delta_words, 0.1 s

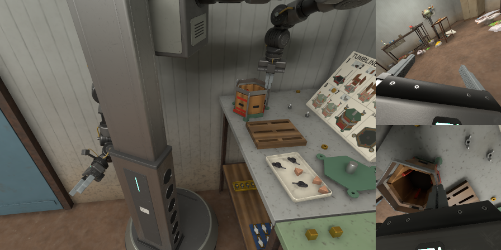R 350 426 908, -1 100 0, 93 1 -37, 3. L -472 675 541, -40 14 -90, -66 63 40, 110. Base. Camera 1422, -3 57 82, 100 5 0

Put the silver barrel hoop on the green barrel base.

R down 4 ccw 1 tipleft 1 close 2 L right 0 B500500500
